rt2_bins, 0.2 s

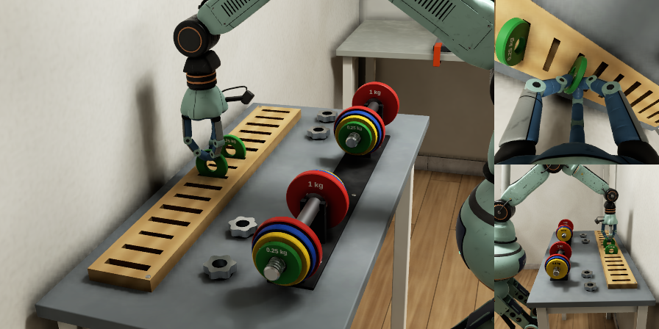R 561 27 78, -1 0 -100, 2 100 0, 3, tips 0 -15 145, 6 5 143, -4 5 144. Base. Camera 0 1163 635, 35 -84 -42, -93 -36 -6

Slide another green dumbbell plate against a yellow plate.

0 121 129 145 128 128 128 208 128 128 128 128 128 128 128 128 128 128 128 128
